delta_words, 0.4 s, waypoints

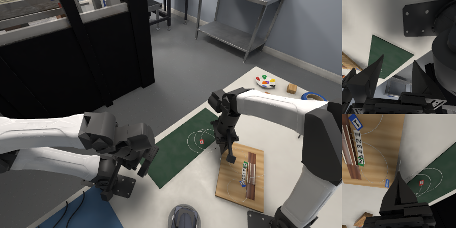R 200 598 312, 0 100 -2, -100 0 -3, 0. L -120 563 233, 24 93 27, -84 6 54, 75. Camera 642, 0 76 65, 100 0 0

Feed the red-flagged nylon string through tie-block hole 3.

R left 12 down 13 near 4 cw 4 L right 0
